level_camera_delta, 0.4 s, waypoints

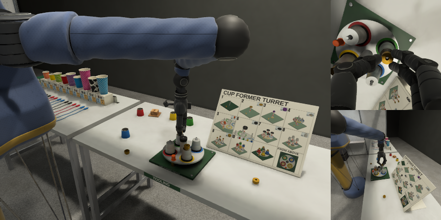R 68 583 1063, 0 100 0, 17 0 99, 16, tips 0 -20 177, 15 20 178, -15 17 177. Base. Camera 710, -1 40 91, 100 2 0

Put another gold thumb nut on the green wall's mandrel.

R497501500500589499485t500512496i500490497m500494498 B500500500
